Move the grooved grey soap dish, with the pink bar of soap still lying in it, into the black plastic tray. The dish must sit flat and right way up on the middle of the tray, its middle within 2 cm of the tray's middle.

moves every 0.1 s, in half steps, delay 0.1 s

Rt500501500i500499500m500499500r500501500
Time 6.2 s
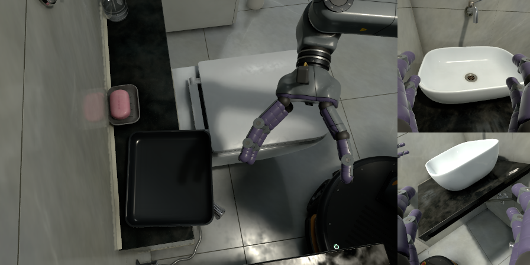C570 R545645287479523405410534528151t522413676i522587676m478587676r478413676e661601327 L590615154401515504504498600151t522588676i522412676m478412676r478588676e760590167

R487502511502504500500t500505500i500495500m500495500r500505500
R466504528506512498500
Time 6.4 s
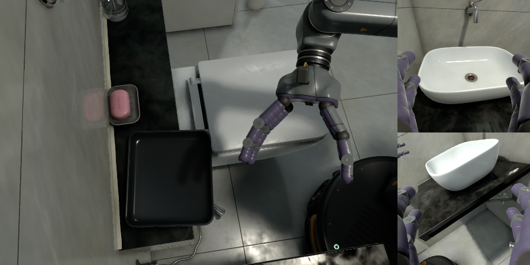C570 R545645287478523405410534529151t522413676i522587676m478587676r478413676e661601327 L590615154401515504504498600151t522588676i522412676m478412676r478588676e760590167

R447506543512518497500t500504500i500496500m500496500r500504500
R433508554516524495500t500503500i500496500m500496500r500504500
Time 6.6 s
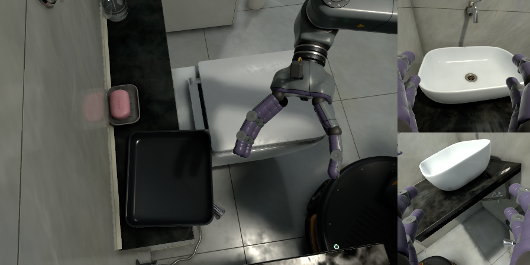C570 R540646291474526407412534535146t522417676i522582676m478582676r478418676e660601327 L590615154401515504504498600151t522588676i522412676m478412676r478588676e760590167

R426508562516528495500t500503500i500496500m500496500r500504500
R424508561516528495500t500503500
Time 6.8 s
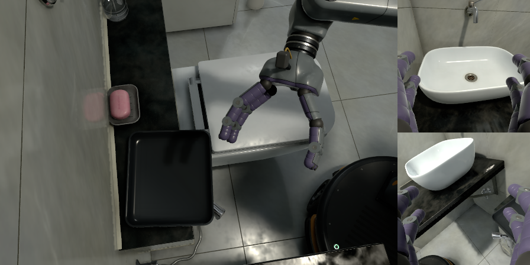C570 R532647298466533412417533545142t522419676i522580676m478580676r478420676e658601329 L590615154401515504504498600151t522588676i522412676m478412676r478588676e760590167

R424508561516528495500t500501500i500501500m500501500r500499500
R422508561518528497500t500507502i500489502m500489502r500512502
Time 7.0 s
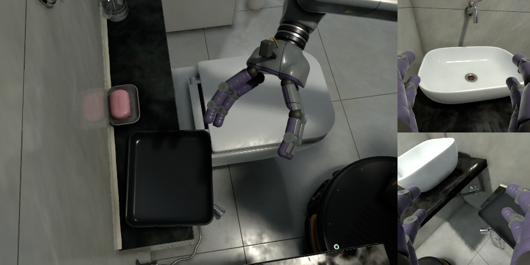C570 R524648305458538418422532554138t522421676i522578676m478578676r478422676e655601330 L590615154401515504504498600151t522588676i522412676m478412676r478588676e760590167

R422510561518528497500t500501500i500499500m500499500r500501500
R422510561518528495500t500507501i500488502m500488502r500511502
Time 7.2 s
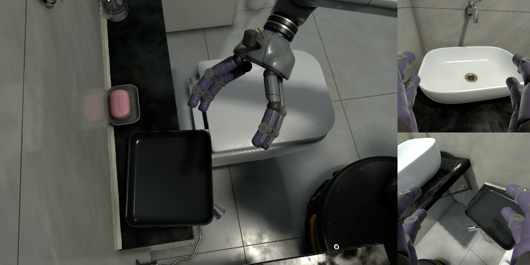C570 R515649312451544425429529564131t522424677i522574677m478574677r478426677e651601332 L590615154401515504504498600151t522588676i522412676m478412676r478588676e760590167

R424508561518528495500t500498499i500502499m500502499r500497499
R424508559518528495500i500504499m500504499r500496499
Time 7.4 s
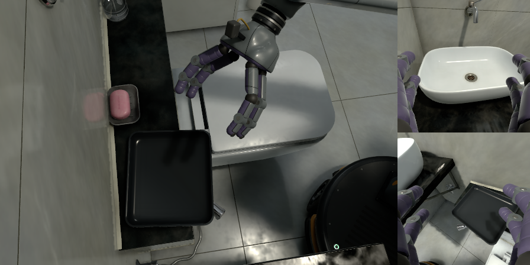C570 R506650319445550433436526572126t522426677i522571678m478571678r478428678e647601333 L590615154401515504504498600151t522588676i522412676m478412676r478588676e760590167

R422510561518530495500t500496499i500507498m500507498
R422510561518530497500r500496499
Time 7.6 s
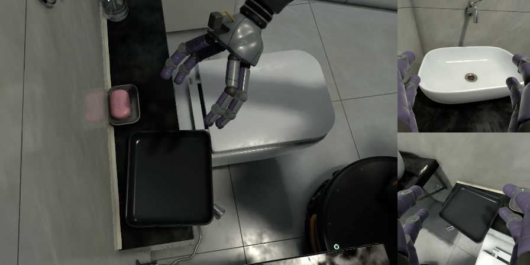C570 R498652326440555442444523580132t522423677i522575677m478575677r478425677e643601335 L590615154401515504504498600151t522588676i522412676m478412676r478588676e760590167

R422510559518528497500
R422510559518528495500
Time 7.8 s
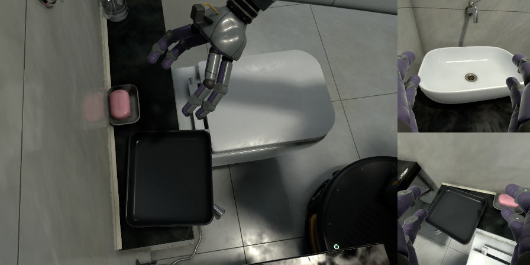C570 R489653333435559452453518586135t522423676i522577676m478577676r478423676e638601336 L590615154401515504504498600151t522588676i522412676m478412676r478588676e760590167

R422510559518528495500
R422510559518528495500
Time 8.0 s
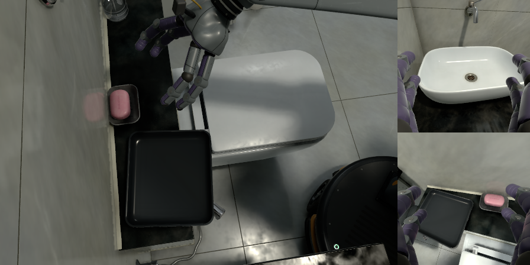C570 R481654340432563463462514592136t522422676i522577676m478577676r478423676e631601336 L590615154401515504504498600151t522588676i522412676m478412676r478588676e760590167

R426510556518528495500
R431508552516526497500
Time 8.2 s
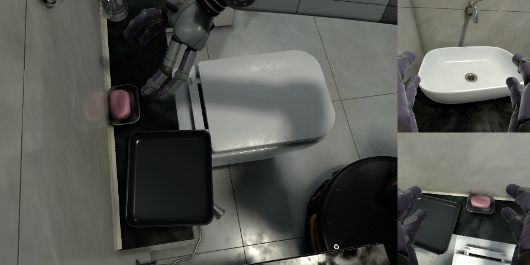C570 R472655347430566473472509596136t522422676i522577676m478577676r478423676e624601336 L590615154401515504504498600151t522588676i522412676m478412676r478588676e760590167

R443508543514522497500
R458506533510516499500
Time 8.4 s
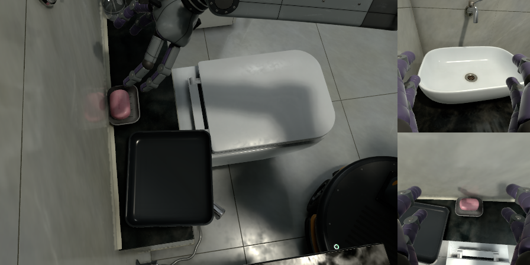C570 R465656353429568483480504598136t522422676i522577676m478577676r478423676e617600335 L590615154401515504504498600151t522588676i522412676m478412676r478588676e760590167

R475504520506510498500
hold
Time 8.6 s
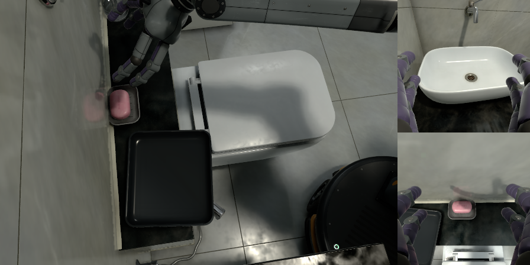C570 R461657356429569488485501599136t522422676i522577676m478577676r478423676e612600334 L590615154401515504504498600151t522588676i522412676m478412676r478588676e760590167

R500500500502502500500
hold
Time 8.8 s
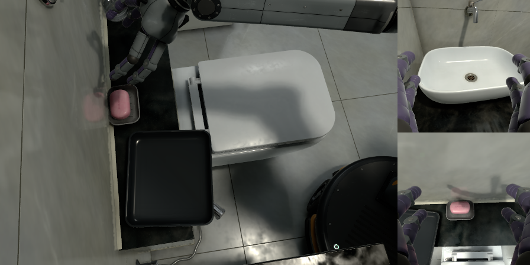C570 R460657357429570490486501599136t522422676i522577676m478577676r478423676e610599333 L590615154401515504504498600151t522588676i522412676m478412676r478588676e760590167

hold
R500504500 L500504500
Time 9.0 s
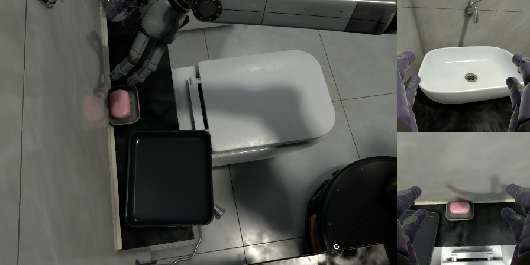C570 R460657357429569490486500599136t522422676i522577676m478577676r478423676e611600333 L590615154401515504504498600151t522588676i522412676m478412676r478588676e760590167

R500514500e502512504 L500512500e500512500
R500526500e502526504 L500524500e500526498
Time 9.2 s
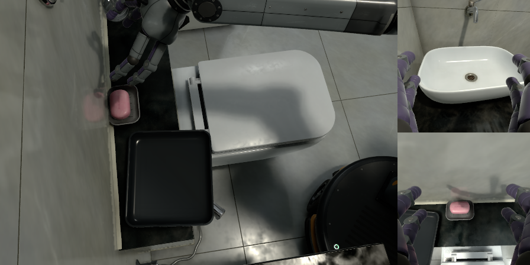C570 R460657357429569490486500599136t522422676i522577676m478577676r478423676e611600333 L590616154401515504504498600151t522588676i522412676m478412676r478588676e760590168

R502536500e502538502 L500538500e500538500
R500544500e500542500 L500546500e500544504
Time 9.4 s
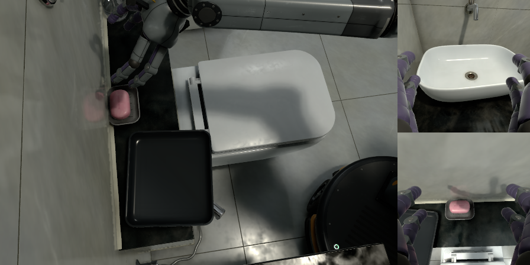C570 R460661357429569490487500599136t522422676i522577676m478577676r478423676e611602334 L590619154401515504504498600151t522588676i522412676m478412676r478588676e760593167

R500552500e498544498 L500552500e498548506
R500548500e500542498 L500546500e500544502
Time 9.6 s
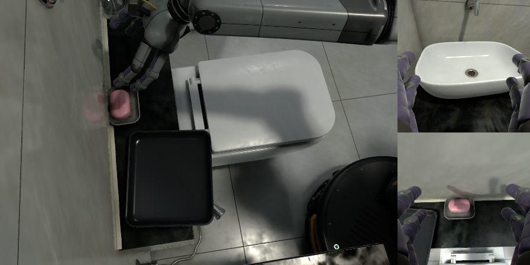C570 R460667357429569490486500599136t522422676i522577676m478577676r478423676e611607334 L590625154401515504504498600151t522588676i522412676m478412676r478588676e760598168

R500542500e500542500 L500542500e500540500
R500540500e500542500 L500540500e500540500
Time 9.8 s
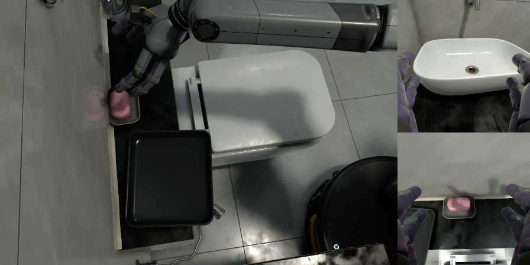C570 R460672357429569490486500599136t522422676i522577676m478577676r478423676e611612333 L590630154401515504504498600151t522588676i522412676m478412676r478588676e760603168

R500540500e500542500 L502542500e500542500
R500542500e500542500 L500544500e500542502
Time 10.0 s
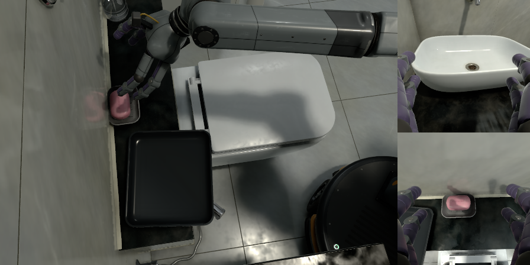C570 R460676357429569490486500599136t522422676i522577676m478577676r478423676e610616333 L590634154401515504504498600151t522588676i522412676m478412676r478588676e760607168

R502540500e502542500 L500540500e500540500
R500540500e502542500 L500540500e500540500
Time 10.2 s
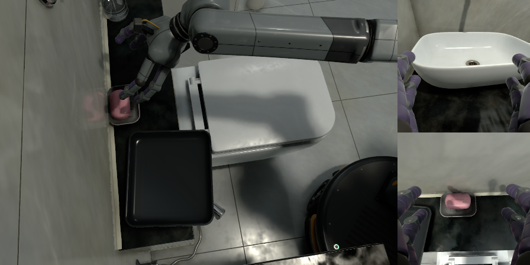C570 R460681357429569490486500599136t522422676i522577676m478577676r478423676e610621333 L590639154401515504504498600151t522588676i522412676m478412676r478588676e760612168

R500540500e500542500 L500538500e500540500
R500538500e500542500 L500540500e500540500
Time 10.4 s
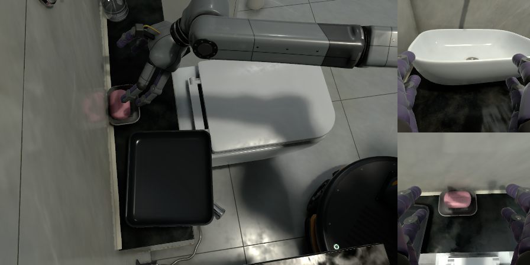C570 R460686357429569490486500599136t522422676i522577676m478577676r478423676e611625333 L590644154401515504504498600151t522588676i522412676m478412676r478588676e760616168

R500538500e502540500 L500540500e500540500
R500540500e502540500 L502540500e500540500
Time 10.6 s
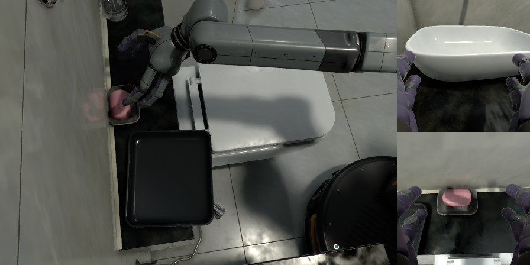C570 R460690357429569490486500599136t522422676i522577676m478577676r478423676e610630333 L590648154401515504504498600151t522588676i522412676m478412676r478588676e760621168

R500536500e502540502 L502536500e502538498
R500526500e504540502 L500528500e502534494
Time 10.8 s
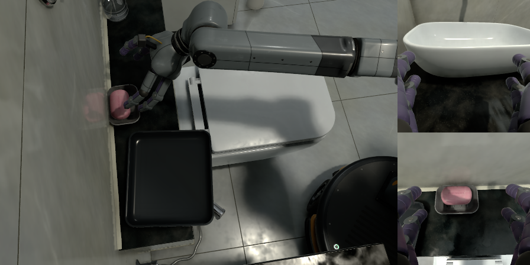C570 R460694357429569490487500599136t522422676i522577676m478577676r478423676e611634333 L590652154401515504504498600151t522588676i522412676m478412676r478588676e760625168

R500514500e502524502 L500514500e500522496
hold
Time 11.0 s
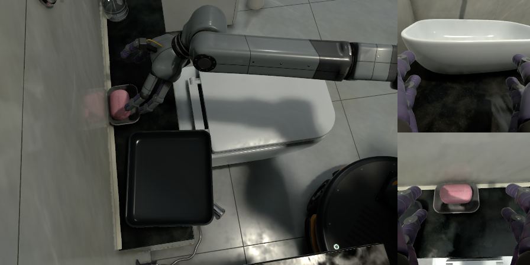C570 R460697357429569490486500599136t522422676i522577676m478577676r478423676e611639334 L590655154401515504504498600151t522588676i522412676m478412676r478588676e760629168

hold
hold
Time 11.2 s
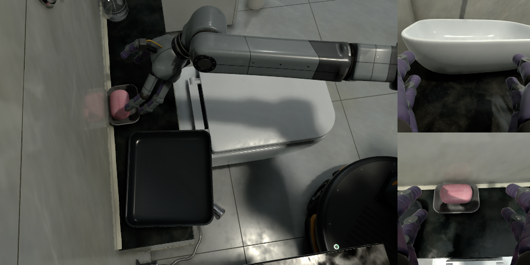C570 R460697357429569490486500599136t522422676i522577676m478577676r478423676e611640334 L590655154401515504504498600151t522588676i522412676m478412676r478588676e760630167

hold
R487514485
R472530472
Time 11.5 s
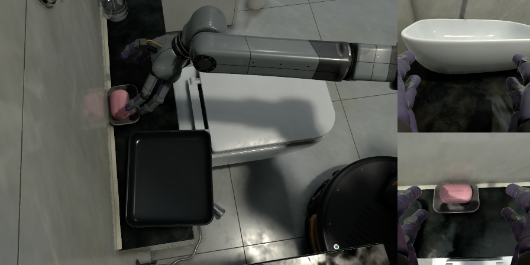C570 R460697357429569490486500599136t522422676i522577676m478577676r478423676e611639334 L590655154401515504504498600151t522588676i522412676m478412676r478588676e760630167

R458546467
R452556473
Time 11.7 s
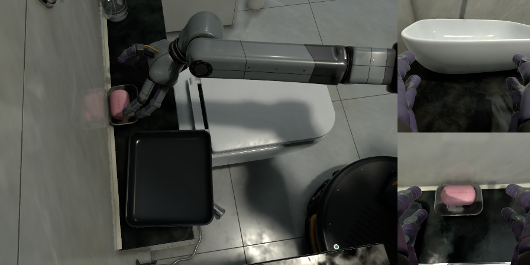C570 R457700354429569490486500599136t522422676i522577676m478577676r478423676e607640332 L590655154401515504504498600151t522588676i522412676m478412676r478588676e760630167

R457556483
R466548492
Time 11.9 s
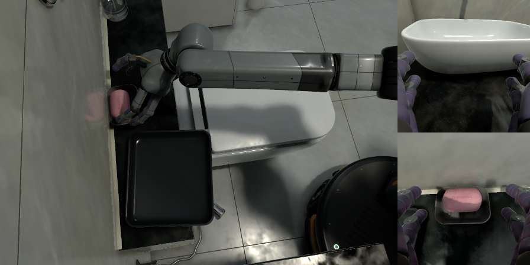C570 R452706351429569490486500599136t522422676i522577676m478577676r478423676e601639329 L590655154401515504504498600151t522588676i522412676m478412676r478588676e760630167

R476534497
R484520497
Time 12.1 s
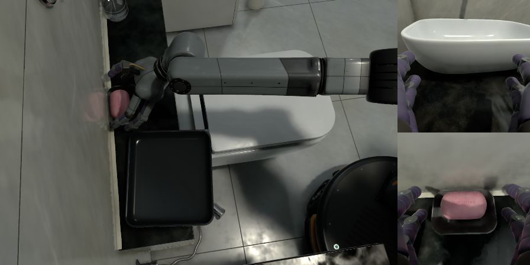C570 R448712350429569490486500599136t522422676i522577676m478577676r478423676e595637327 L590655154401515504504498600151t522588676i522412676m478412676r478588676e760630167

R492510500502500500500
hold
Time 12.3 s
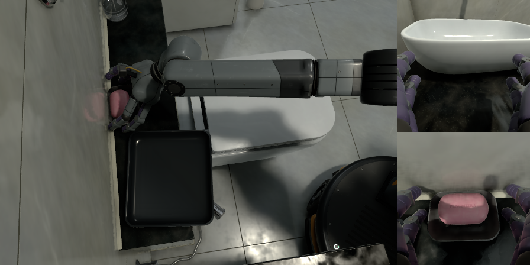C570 R446714350429569490486500599136t522422676i522577676m478577676r478423676e592636325 L590655154401515504504498600151t522588676i522412676m478412676r478588676e760630167

hold
hold
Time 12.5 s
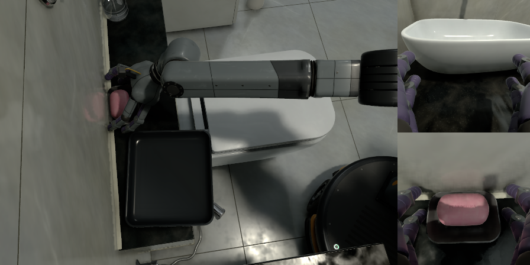C570 R445715350429569490486499599136t522422676i522577676m478577676r478423676e591636325 L590655154401515504504498600151t522588676i522412676m478412676r478588676e760630167

Rt500505500i500496500m500496500r500503500
Rt500513500i500488500m500488500r500511500
Ri500488500m500488500
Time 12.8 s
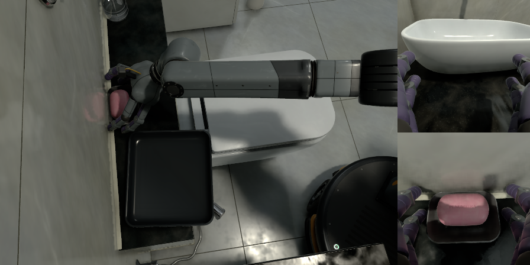C570 R445715350429569491486499599134t522423676i522577676m478577676r478423676e591636325 L590655154401515504504498600151t522588676i522412676m478412676r478588676e760630167

Rt500508500i500488500m500488500r500511500
Rt500504500i500495500m500499500r500498500
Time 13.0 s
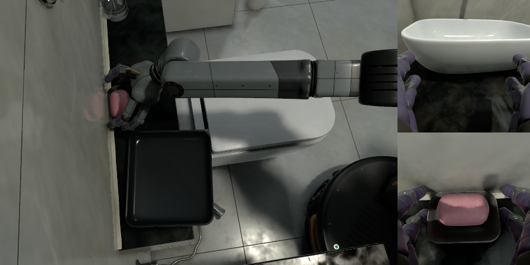C570 R446715350429570490486499599116t522433676i522568676m478568676r478430676e591636325 L590655154401515504504498600151t522588676i522412676m478412676r478588676e760630167

Rt500503500i500495500m500501500
Rt500505500i500496500
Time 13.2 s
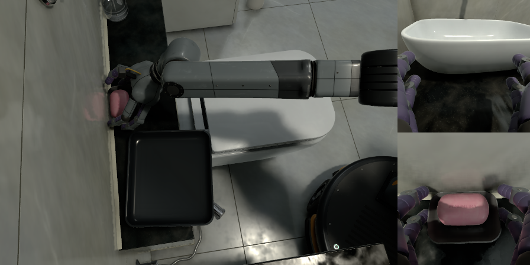C570 R446715350429570491486499599109t522435676i522563676m478567676r478431676e591636325 L590655154401515504504498600151t522588676i522412676m478412676r478588676e760630167

Rt500497501i500493501m500491501r500509501
Rt500506501i500482500m500478501r500522501
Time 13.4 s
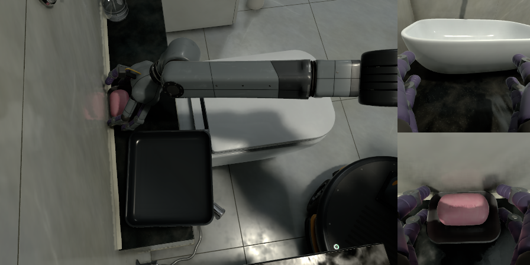C570 R446715350429569491486499599104t522438676i522561676m478568676r478429676e591636325 L590655154401515504504498600151t522588676i522412676m478412676r478588676e760630167

Rt500514500i500472498m500467499r500534499
Rt500518499i500472497m500465498r500536499
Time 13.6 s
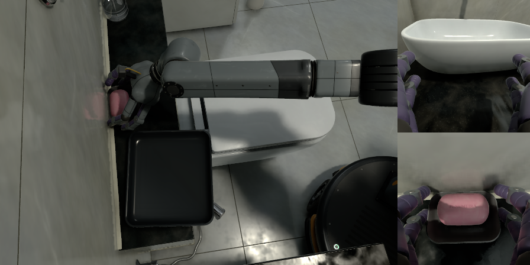C570 R446715350429570490486499599099t522437677i522555676m478566676r478431676e591636325 L590655154401515504504498600151t522588676i522412676m478412676r478588676e760630167

Rt500512499i500482497
R500496500t500503500i500496500m500469499r500531500
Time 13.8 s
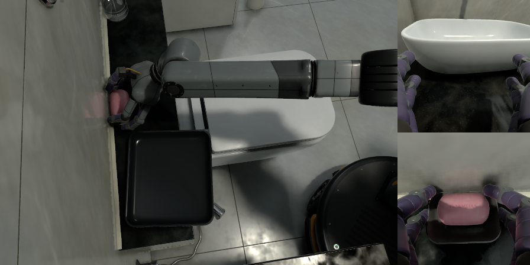C570 R446715350429570490486499599068t522449677i522536675m478565676r478432676e591636325 L590655154401515504504498600151t522588676i522412676m478412676r478588676e760630167

R500484500t500487500i500529502m500493500r500509500
R500470498m500492500r500511500
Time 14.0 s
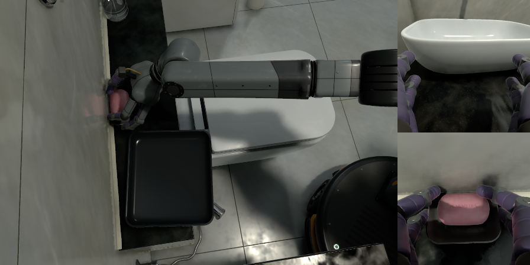C570 R446715350429570490486499599057t522454676i522530674m478565676r478432676e591636325 L590655154401515504504498600151t522588676i522412676m478412676r478588676e760630167

R504454494t500488500m500491500r500513500
R509444487t500496499i500513499m500488500r500514499
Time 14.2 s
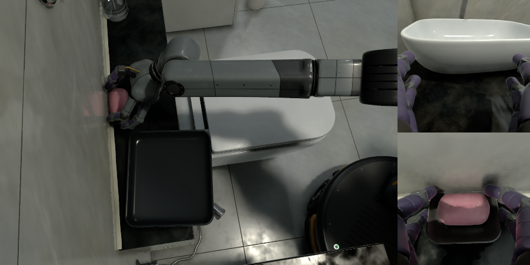C570 R446712350429570491486499599086t522444676i522549676m478567676r478432676e592636326 L590655154401515504504498600151t522588676i522412676m478412676r478588676e760630167

R524444467i500504500m500486501r500515500
R539454446t500501500i500501500m500484501r500516500
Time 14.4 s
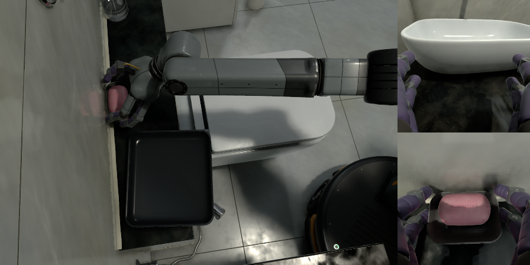C570 R446706348429569491486499599100t522440676i522559676m478568675r478433675e596637326 L590655154401515504504498600151t522588676i522412676m478412676r478588676e760630167

R550472429m500482500r500517500e569532490
R557488419m500481500r500519500
